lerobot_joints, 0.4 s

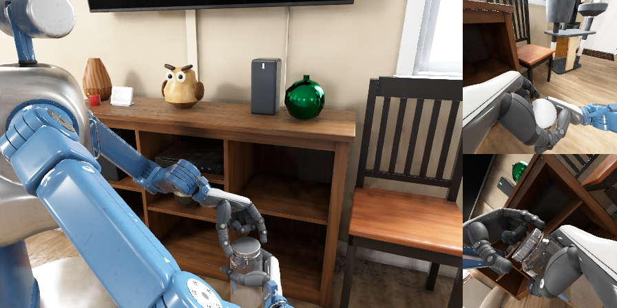R joints 42 61 -85 83 3 63 128, 530 -240 458, -49 87 -5, 86 50 8, 64, tips 21 18 176, 30 109 178, 6 98 177, -18 101 172, -38 133 152. L joints 40 6 -73 115 4 -87 101, 549 -275 536, 7 -56 -82, -99 -13 0, 68, tips 21 -5 176, 21 -128 178, 9 -62 105, -14 -57 94, -30 -56 85. Torso joints 22. Camera 159 -1021 1130, 39 85 -34, 91 -42 -1
{"right_j1.pos": 41.7, "right_j2.pos": 60.8, "right_j3.pos": -85.4, "right_j4.pos": 83.3, "right_j5.pos": 3.4, "right_j6.pos": 62.7, "right_j7.pos": 128.4, "right_grip.pos": 47, "right_thumb_x.pos": 21.0, "right_thumb_y.pos": 17.9, "right_thumb_z.pos": 175.5, "right_index_x.pos": 29.9, "right_index_y.pos": 108.9, "right_index_z.pos": 178.0, "right_middle_x.pos": 5.9, "right_middle_y.pos": 97.7, "right_middle_z.pos": 176.9, "right_ring_x.pos": -17.8, "right_ring_y.pos": 101.0, "right_ring_z.pos": 172.0, "right_little_x.pos": -38.5, "right_little_y.pos": 133.4, "right_little_z.pos": 152.5, "left_j1.pos": 40.3, "left_j2.pos": 5.8, "left_j3.pos": -72.8, "left_j4.pos": 114.7, "left_j5.pos": 3.7, "left_j6.pos": -87.0, "left_j7.pos": 101.4, "left_grip.pos": 50, "left_thumb_x.pos": 21.4, "left_thumb_y.pos": -5.1, "left_thumb_z.pos": 176.5, "left_index_x.pos": 21.1, "left_index_y.pos": -127.7, "left_index_z.pos": 177.7, "left_middle_x.pos": 9.2, "left_middle_y.pos": -61.8, "left_middle_z.pos": 105.3, "left_ring_x.pos": -13.9, "left_ring_y.pos": -57.1, "left_ring_z.pos": 93.6, "left_little_x.pos": -30.0, "left_little_y.pos": -55.6, "left_little_z.pos": 84.6, "t1.pos": 22.0}

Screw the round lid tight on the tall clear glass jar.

{"right_j1.pos": 24.8, "right_j2.pos": 67.5, "right_j3.pos": -73.7, "right_j4.pos": 98.6, "right_j5.pos": 31.7, "right_j6.pos": 41.7, "right_j7.pos": 102.2, "right_grip.pos": 36, "right_thumb_x.pos": 22.2, "right_thumb_y.pos": 40.6, "right_thumb_z.pos": 174.1, "right_index_x.pos": 30.2, "right_index_y.pos": 95.6, "right_index_z.pos": 177.3, "right_middle_x.pos": 5.8, "right_middle_y.pos": 95.8, "right_middle_z.pos": 176.1, "right_ring_x.pos": -17.6, "right_ring_y.pos": 97.3, "right_ring_z.pos": 171.1, "right_little_x.pos": -38.0, "right_little_y.pos": 135.3, "right_little_z.pos": 151.4, "left_j1.pos": 39.2, "left_j2.pos": 3.6, "left_j3.pos": -73.3, "left_j4.pos": 114.2, "left_j5.pos": -0.4, "left_j6.pos": -91.8, "left_j7.pos": 104.8, "left_grip.pos": 50, "left_thumb_x.pos": 21.1, "left_thumb_y.pos": -4.8, "left_thumb_z.pos": 176.5, "left_index_x.pos": 21.3, "left_index_y.pos": -128.0, "left_index_z.pos": 177.7, "left_middle_x.pos": 9.3, "left_middle_y.pos": -61.8, "left_middle_z.pos": 105.4, "left_ring_x.pos": -13.9, "left_ring_y.pos": -57.1, "left_ring_z.pos": 93.6, "left_little_x.pos": -30.4, "left_little_y.pos": -55.5, "left_little_z.pos": 85.0, "t1.pos": 21.1}
